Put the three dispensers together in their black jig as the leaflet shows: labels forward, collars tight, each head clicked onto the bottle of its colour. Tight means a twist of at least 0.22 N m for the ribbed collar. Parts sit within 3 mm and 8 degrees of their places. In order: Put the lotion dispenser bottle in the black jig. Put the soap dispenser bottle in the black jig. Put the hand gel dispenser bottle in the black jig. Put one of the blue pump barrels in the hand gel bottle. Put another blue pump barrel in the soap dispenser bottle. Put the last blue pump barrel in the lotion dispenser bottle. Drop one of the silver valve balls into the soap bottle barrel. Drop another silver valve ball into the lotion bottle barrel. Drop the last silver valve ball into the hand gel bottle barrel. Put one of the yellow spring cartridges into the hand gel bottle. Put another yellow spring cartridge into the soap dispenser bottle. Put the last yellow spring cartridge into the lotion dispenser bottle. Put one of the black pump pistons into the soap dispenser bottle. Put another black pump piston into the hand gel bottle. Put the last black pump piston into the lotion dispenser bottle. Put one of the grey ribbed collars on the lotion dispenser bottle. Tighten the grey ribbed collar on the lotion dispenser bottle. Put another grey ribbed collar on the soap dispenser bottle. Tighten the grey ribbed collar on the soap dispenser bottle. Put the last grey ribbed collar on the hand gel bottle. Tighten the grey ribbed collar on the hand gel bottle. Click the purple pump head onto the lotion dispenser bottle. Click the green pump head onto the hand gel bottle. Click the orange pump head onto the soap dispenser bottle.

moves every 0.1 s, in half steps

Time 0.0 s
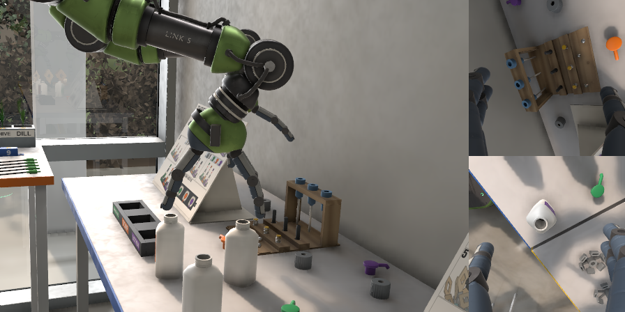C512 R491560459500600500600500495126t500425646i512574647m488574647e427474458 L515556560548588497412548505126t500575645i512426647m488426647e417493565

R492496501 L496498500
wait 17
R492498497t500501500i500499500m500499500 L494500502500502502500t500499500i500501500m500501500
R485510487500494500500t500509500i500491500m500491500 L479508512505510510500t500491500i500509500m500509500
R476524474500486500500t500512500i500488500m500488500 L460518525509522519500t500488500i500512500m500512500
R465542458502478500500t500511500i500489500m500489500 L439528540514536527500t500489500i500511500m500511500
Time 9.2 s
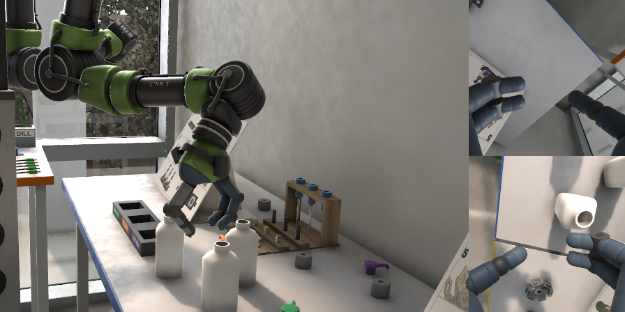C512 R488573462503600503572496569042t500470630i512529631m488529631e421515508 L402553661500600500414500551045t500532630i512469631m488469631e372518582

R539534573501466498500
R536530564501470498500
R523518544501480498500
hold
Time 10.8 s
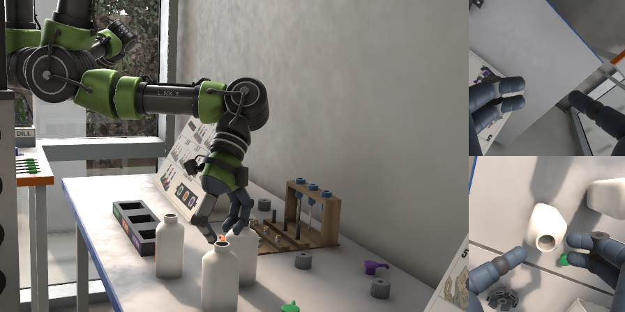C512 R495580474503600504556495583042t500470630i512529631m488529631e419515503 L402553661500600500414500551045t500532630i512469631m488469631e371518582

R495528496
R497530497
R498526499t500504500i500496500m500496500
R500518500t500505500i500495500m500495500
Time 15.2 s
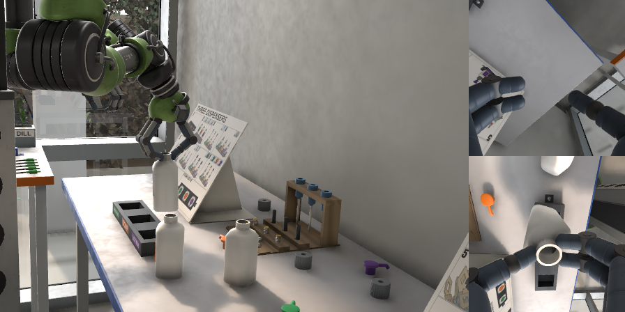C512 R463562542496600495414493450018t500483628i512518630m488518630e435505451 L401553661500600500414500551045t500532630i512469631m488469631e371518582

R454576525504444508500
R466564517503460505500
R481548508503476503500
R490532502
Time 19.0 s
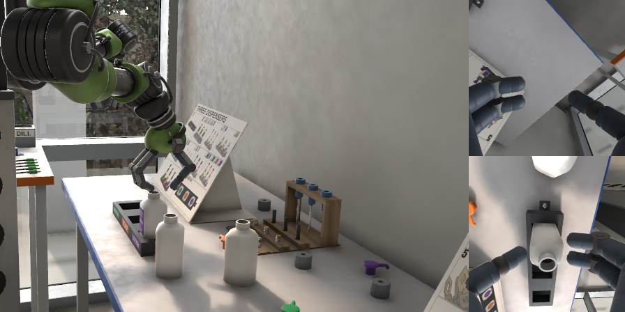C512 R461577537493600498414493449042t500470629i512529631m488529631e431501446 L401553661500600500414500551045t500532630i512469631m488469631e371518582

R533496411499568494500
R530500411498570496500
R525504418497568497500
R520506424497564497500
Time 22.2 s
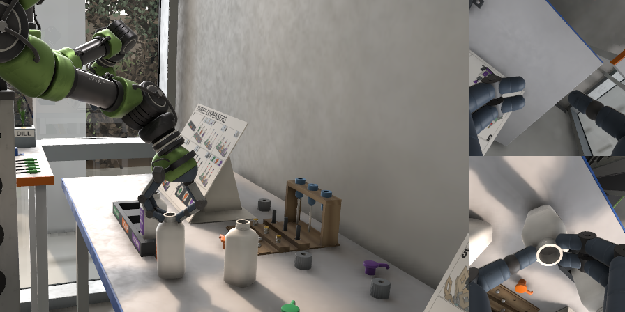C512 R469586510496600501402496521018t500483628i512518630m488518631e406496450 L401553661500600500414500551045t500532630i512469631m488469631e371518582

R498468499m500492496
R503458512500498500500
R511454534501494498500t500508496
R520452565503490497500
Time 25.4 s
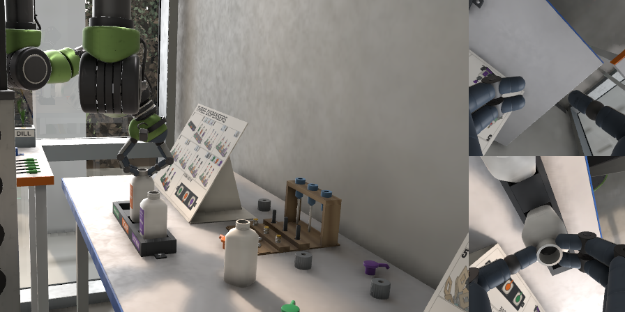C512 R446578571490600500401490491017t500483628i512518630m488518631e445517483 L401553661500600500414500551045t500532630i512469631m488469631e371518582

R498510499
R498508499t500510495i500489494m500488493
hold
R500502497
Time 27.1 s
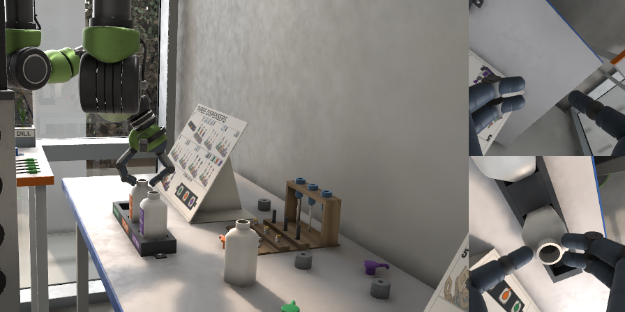C512 R446584571490600500401491491034t500474629i512525631m488526631e445517484 L401553661500600500414500551045t500532630i512469631m488469631e371518582

R501470496500502500500
R513462480500512497500t500498501
R530462463498522496500
R548464444498536493500
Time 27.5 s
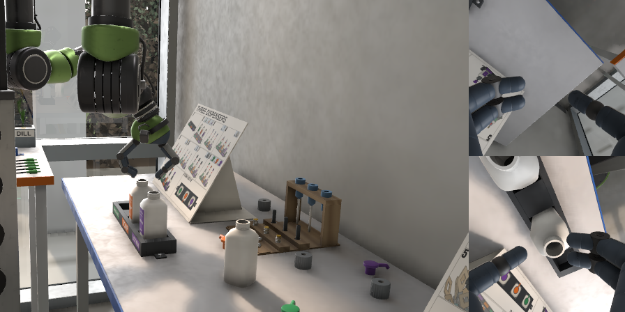C512 R449578567492600501400492498042t500470630i512529631m488529631e445516482 L401553661500600500414500551045t500532630i512469631m488469631e371518582

R563470428496548492500
R574476414496558492500
R583482403496564492500
R589488399496568492500
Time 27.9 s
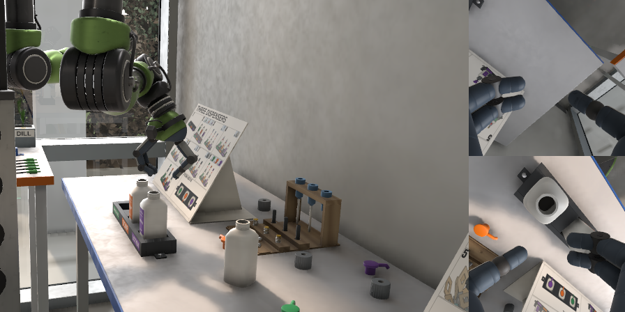C512 R460574555495600501404495527042t500470630i512529631m488529631e442514473 L402553661500600500414500551045t500532630i512469631m488469631e371518582

R591492396495572493500
R591496396497576495500
R589500395495578496500
R591504393497578497500
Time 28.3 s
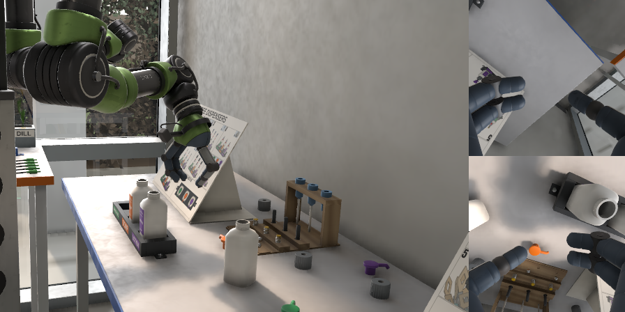C512 R478573535498600500428498569042t500470630i512529631m488529631e431513469 L401553661500600500414500551045t500532630i512469631m488469631e371518582

R591506393497578497500
R589510395498576496500
R587512398500574497500
R583514403501568498500
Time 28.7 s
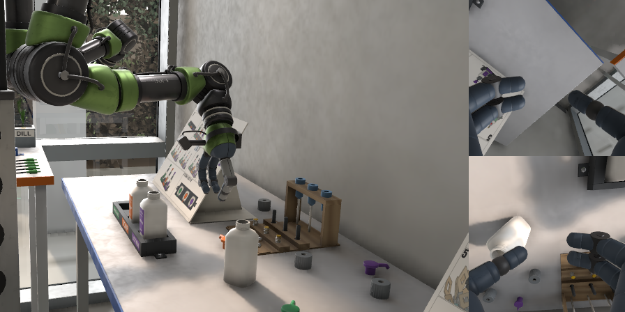C512 R491575520499600501460499592042t500470630i512529631m488529631e421513479 L401553661500600500414500551045t500532630i512469631m488469631e371518582

R577516410504562498500
R566518425504554498500
R553520440504544498500
R534514461501528498500
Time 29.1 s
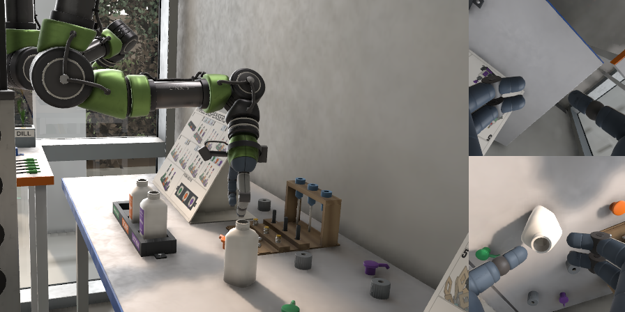C512 R504578506500600505495495600042t500470630i512529631m488529631e422515490 L402553661500600500414500551045t500532630i512469631m488469631e371518582

hold
hold
hold
R498500499500500500500
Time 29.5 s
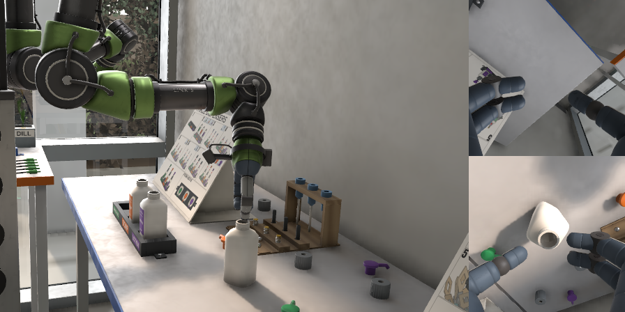C512 R505579505500600504498496600042t500470630i512529631m488529631e424516492 L401553661500600500414500551045t500532630i512469631m488469631e371518582

hold
R500504500
R497510503500498500500
R496518505
R496526502
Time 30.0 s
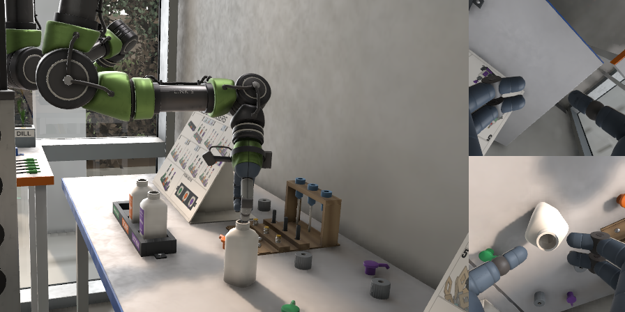C512 R505580505500600504498496600042t500470630i512529631m488529631e424516492 L402553661500600500414500551045t500532630i512469631m488469631e371518582

R497530500
R498528499
R498522499t500505500i500495500m500495500
R498514499
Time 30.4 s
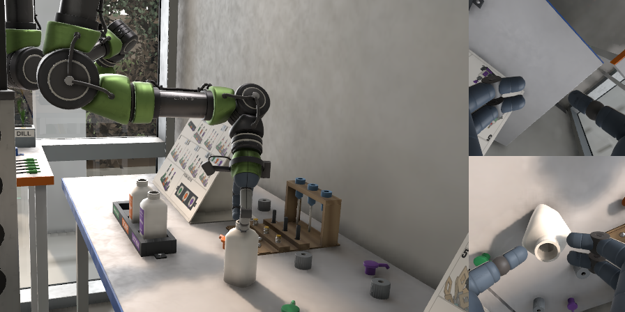C512 R505585505500600504497496600042t500470630i512529631m488529631e424516492 L402553661500600500414500551045t500532630i512469631m488469631e371518582

R498506499501500498500t500505500i500495500m500495500
R498502499t500505500i500495500m500495500
Rt500505500i500495500m500495500
Rt500505500i500495500m500495500
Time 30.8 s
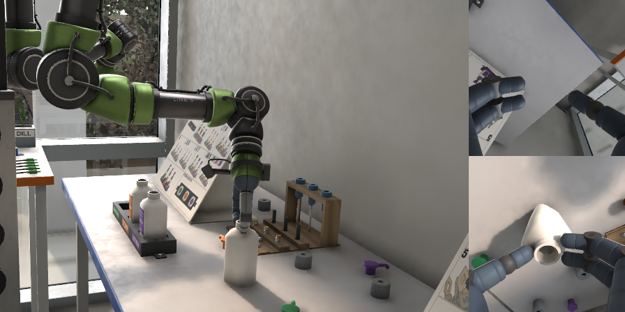C512 R505586505500600505497495600027t500478630i512522631m488522631e424516492 L402553661500600500414500551045t500532630i512469631m488469631e371518582

Rt500505500i500495500m500495500
Rt500505500i500495500m500495500
Rt500501500i500499500m500499500
Rt500506497i500496498m500496498
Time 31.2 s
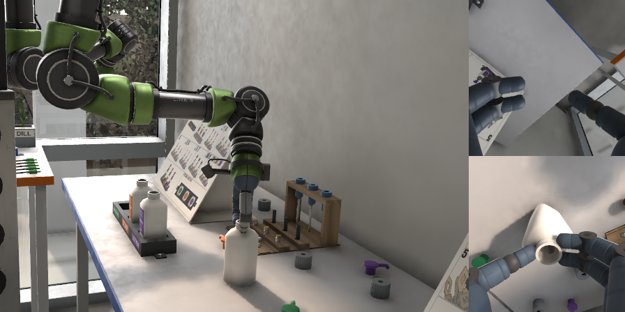C512 R505586505500600505497495600020t500481631i512518631m488519631e424516492 L402553661500600500414500551045t500532630i512469631m488469631e371518582

Rt500511493i500493496m500492496
R498492499t500514490i500490494m500490494
R498484499t500513492
R498472499i500488494m500489494
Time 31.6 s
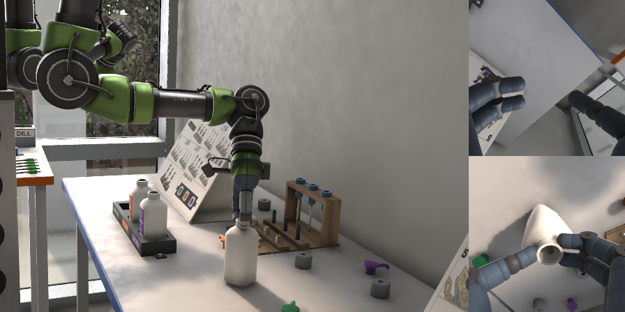C512 R505585505500600505497495600018t500483628i512519631m488519631e424516492 L402553661500600500414500551045t500532630i512469631m488469631e371518582

R496462502500498500500m500488494
R488448518499484502500
R476440537496468502500
R461432558494452501500
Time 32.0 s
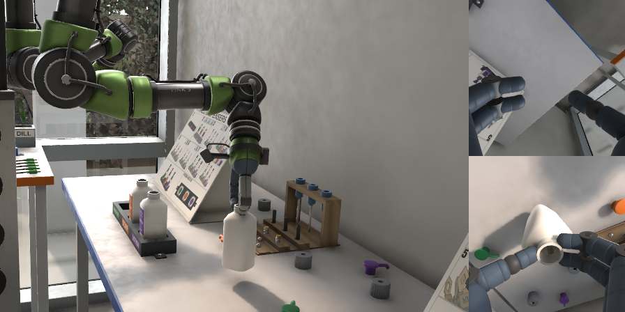C512 R503577508499600504490496599018t500483628i512519631m488518631e423515490 L402553661500600500414500551045t500532630i512469631m488469631e371518582

R450428575493440499500
R440426588494430501500
R436426595494424501500
R433432600497422500500
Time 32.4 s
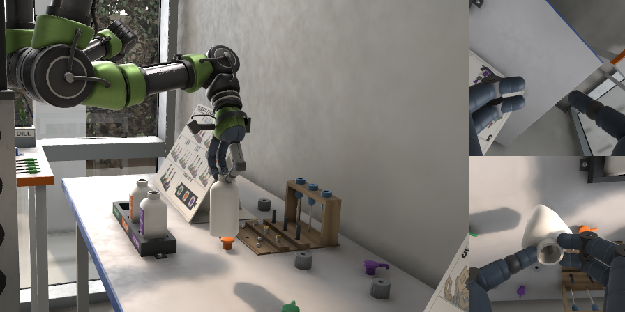C512 R496567520499600499458500591018t500483628i512519631m488518631e423514480 L401553661500600500414500551045t500532630i512469631m488469631e371518582

R433436603497422500500
R431442606499420502500
R429446607502420501500t500511495
R427454610502420501500
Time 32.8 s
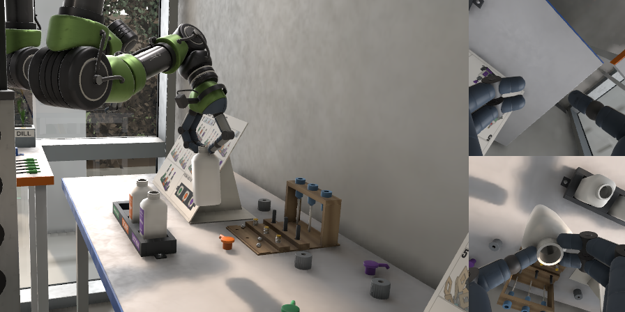C512 R483555540501600497418502558018t500483628i512519631m488518631e432514475 L402553661500600500414500551045t500532630i512469631m488469631e371518582

R426460612503420503500
R424468614503420503500
R423476615505420504500
R420488615507420503500
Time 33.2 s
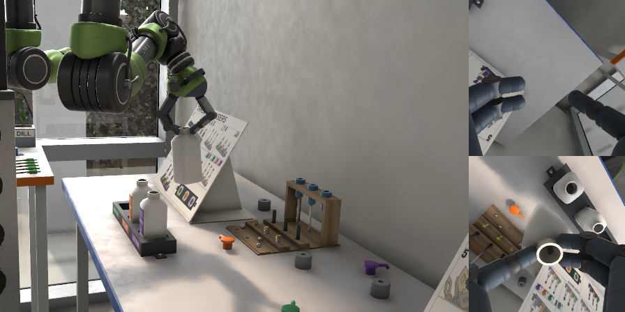C512 R471549559501600498401502515018t500483628i512519631m488518631e441516480 L402553661500600500414500551045t500532630i512469631m488469631e371518582

R419498614506420505500
R418512611506420505500
R416526607503420505500
R413544599501420506500
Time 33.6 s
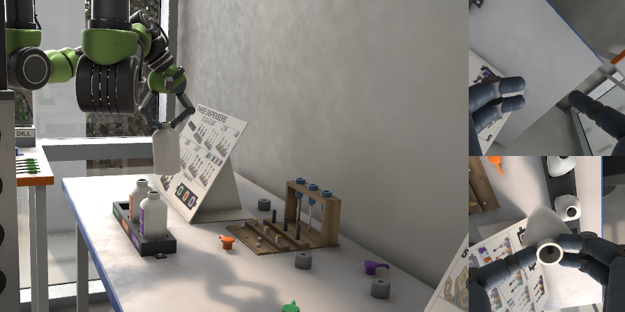C512 R457550578499600500405499468018t500483628i512519631m488518631e443518489 L401553661500600500414500551045t500532630i512469631m488469631e371518582

R413560589501422506500
R414576575498424506500t500511495i500487493
R420586561497428507500
R428586548495436506500
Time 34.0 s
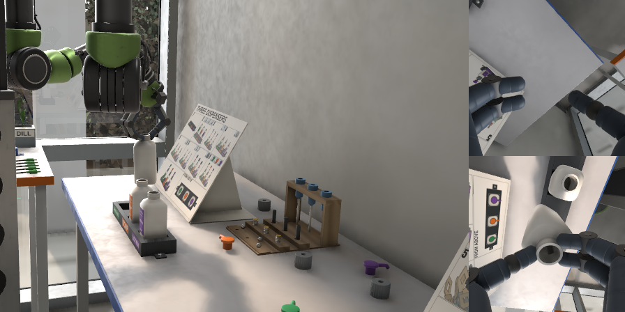C512 R443562592497600496428496430018t500483628i512518631m488518631e443518497 L401553661500600500414500551045t500532630i512469631m488469631e371518582

R443582536495448506500
R462564521498466506500
R482546509
hold
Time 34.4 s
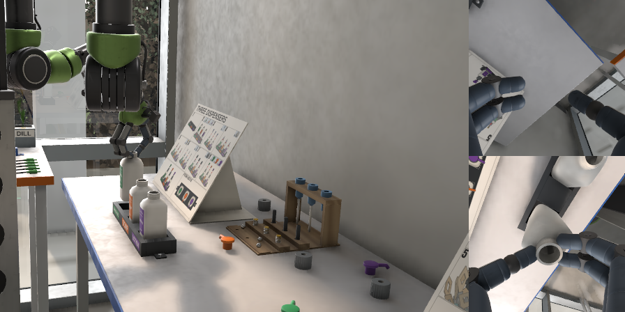C512 R435574597496600493447492416018t500483629i512518631m488518631e443518501 L401553661500600500414500551045t500532630i512469631m488469631e371518582

hold
hold
hold
R501510498501498498500
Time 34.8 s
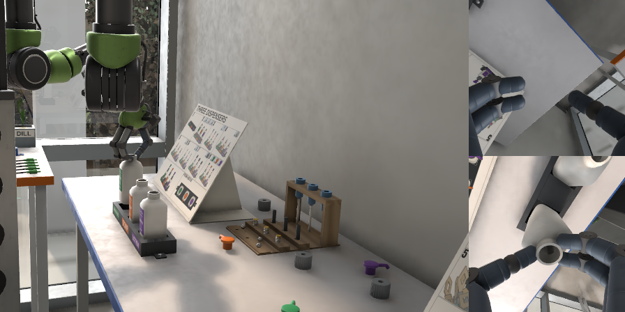C512 R435575597495600493447492415018t500483629i512518631m488518631e443518500 L401553661500600500414500551045t500532630i512469631m488469631e371518582

R501518498
R501520498
R501516498
R501512498
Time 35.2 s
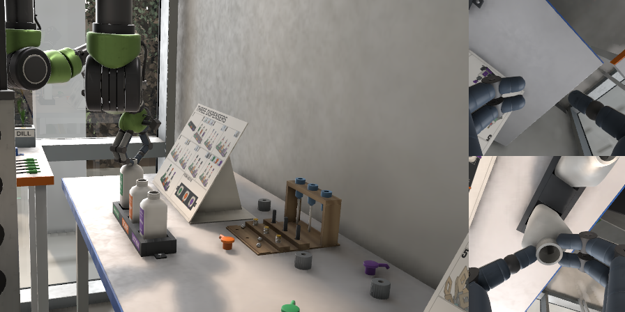C512 R435578597496600493448492415018t500483629i512518631m488518631e443518500 L401553661500600500414500551045t500532630i512469631m488469631e371518582

R500510497
R500510497
R498508499
hold
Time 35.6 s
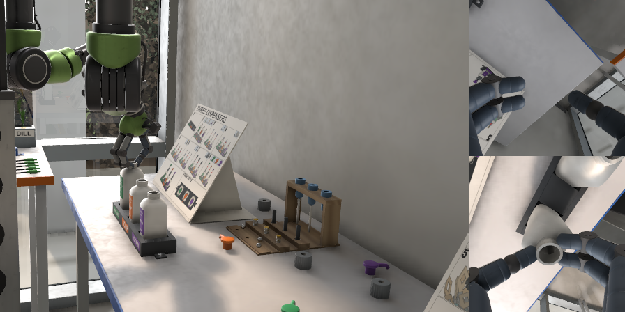C512 R435580597496600493448492415018t500483629i512518631m488518631e443518500 L401553661500600500414500551045t500532630i512469631m488469631e371518582

R498502499
Rt500511496i500487492m500488493
hold
hold
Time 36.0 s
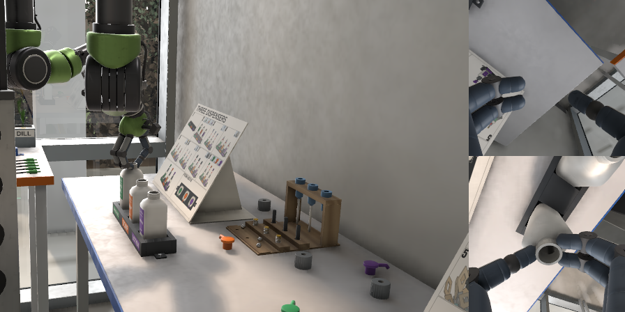C512 R435580597496600494448492415018t500483629i512518631m488518631e443518500 L401553661500600500414500551045t500532630i512469631m488469631e371518582

R500506497
R500514497
R500520497
R500522497t500509496i500490494m500491495
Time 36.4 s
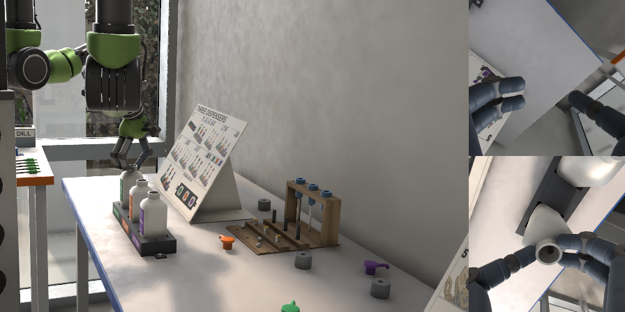C512 R435582597496600494448493415018t500482629i512518631m488518631e443518501 L401553661500600500414500551045t500532630i512469631m488469631e371518582

R500516497t500503499i500496499m500497499
R500510497t500499500i500501500m500501500
Rt500498500i500502500m500502500
Rt500497500i500504500m500504500
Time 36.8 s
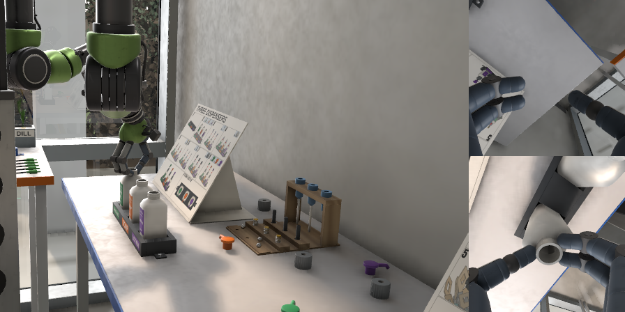C512 R435585597496600494448493415021t500481630i512519631m488519631e443518501 L401553661500600500414500551045t500532630i512469631m488469631e371518582

R498496499t500496500i500504500m500504500
R498490499t500489500i500510500m500510500
R498478499t500491500i500507500m500508500
R503468497t500498500i500501500m500501500
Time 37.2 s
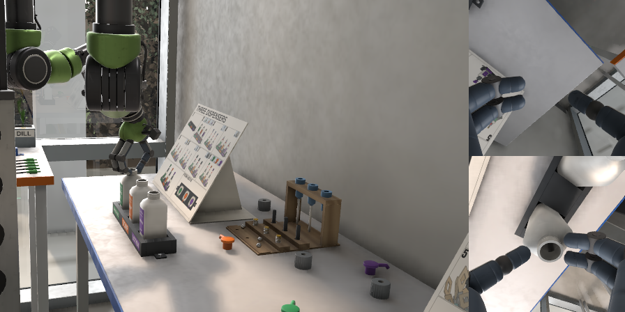C512 R435583597496600494448492415038t500472630i512527631m488527631e443518501 L401553661500600500414500551045t500532630i512469631m488469631e371518582

R520460491501506498500
R542454485503512500500
R569450478504522498500
R588448473503528497500i500499500
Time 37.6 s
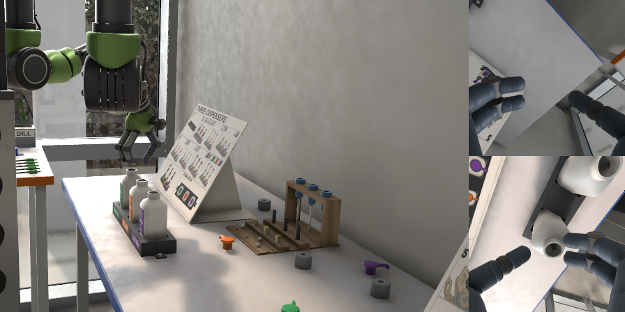C512 R440577596496600495445493417034t500474630i512525631m488525631e443518498 L401553661500600500414500551045t500532630i512469631m488469631e371518582

R605448471504536495500
R615452469502540494500
R623458468502546494500
R627462469501548493500
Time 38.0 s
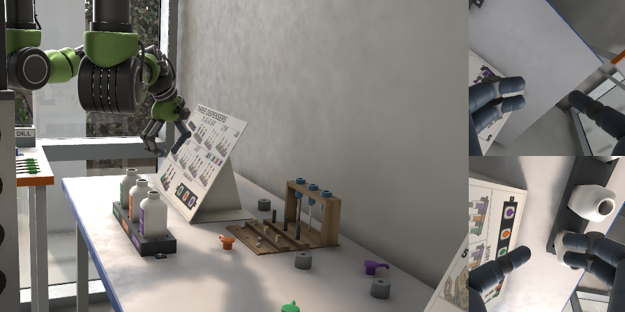C512 R457569591497600497428496430034t500474630i512525631m488525631e443518494 L401553661500600500414500551045t500532630i512469631m488469631e371518582

R632468473501552493500
R634476477502554494500
R637484479501554496500
R637492482501554496500
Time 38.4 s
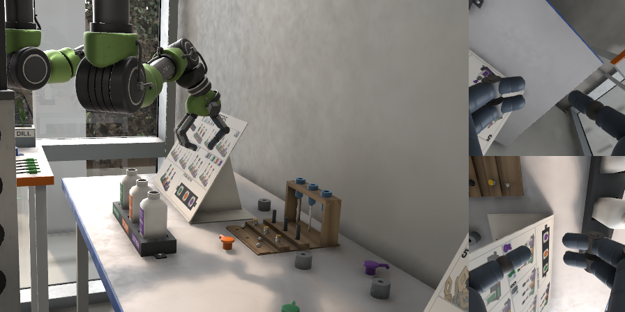C512 R480564587499600499411499455034t500474630i512525631m488525631e443518498 L401553661500600500414500551045t500532630i512469631m488469631e371518582

R639500486500554497500
R640506492500554497500
R640512495498552499500
R638516498498550499500
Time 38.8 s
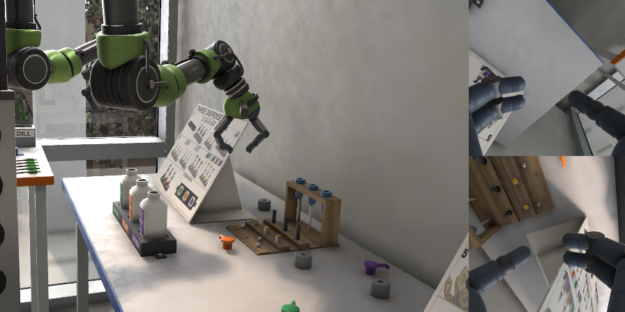C512 R506564585499600499401499489034t500474630i512525631m488525631e448517508 L401553661500600500414500551045t500532630i512469631m488469631e371518582

R636522499499548502500
R635524501500546500500
R627522502502542501500
R615520500502538501500
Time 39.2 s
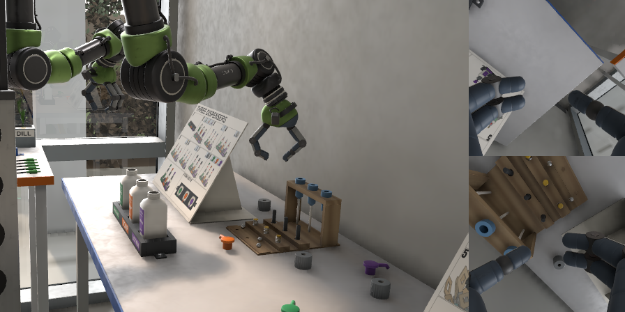C512 R529568585497600500401497516034t500474630i512525631m488525631e460514520 L401553661500600500414500551045t500532630i512469631m488469631e371518582

R594518501500532503500
R574514500500526503500
R546508501502516501500
hold
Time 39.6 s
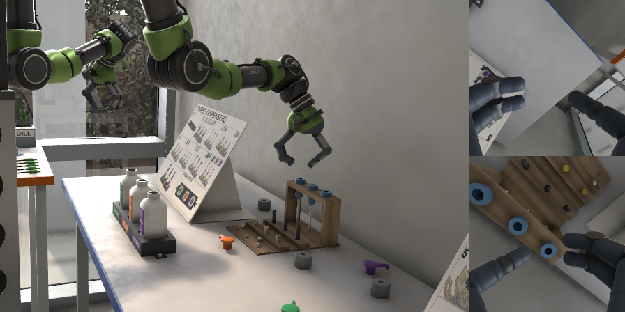C512 R543571586495600500405495531034t500474630i512525631m488525631e470509528 L402553661500600500414500551045t500532630i512469631m488469631e371518581

hold
hold
hold
hold
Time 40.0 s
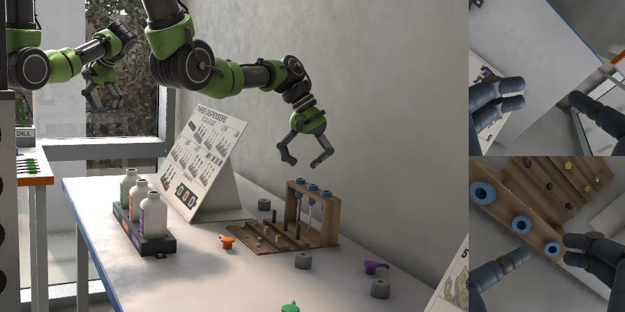C512 R544571586495600501406495533034t500474630i512525631m488525631e471509528 L401553661500600500414500551045t500532630i512469631m488469631e371518581

B500497505
B502490517
B504484528
B505483528
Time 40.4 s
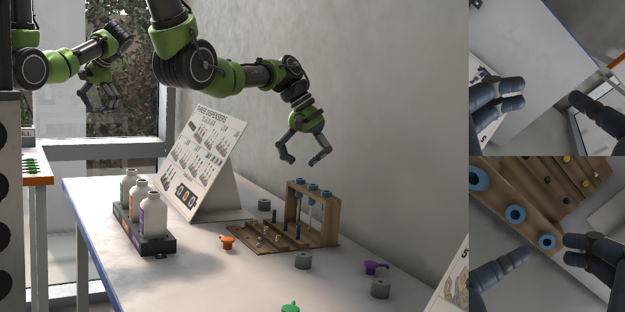C512 R544571591496600501404496528034t500474630i512525631m488525631e474509529 L398553659500600499411501547045t500532630i512469631m488469631e372518578

B503490516
hold
hold
hold
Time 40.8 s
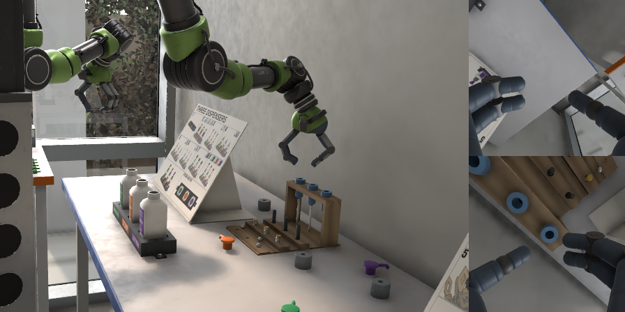C512 R546572593495600501403495525034t500474630i512525631m488525631e476509530 L398553657500600500410500544045t500532630i512469631m488469631e373518576

hold
hold
hold
R504516496
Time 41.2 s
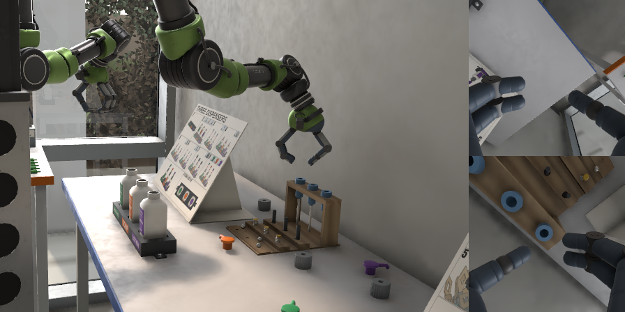C512 R544571594495600501403495525034t500474630i512525631m488525631e476509530 L396553658500600499410500544045t500532630i512469631m488469631e373518576

R504530496
R501540496
R500540497
R500528497501502499500
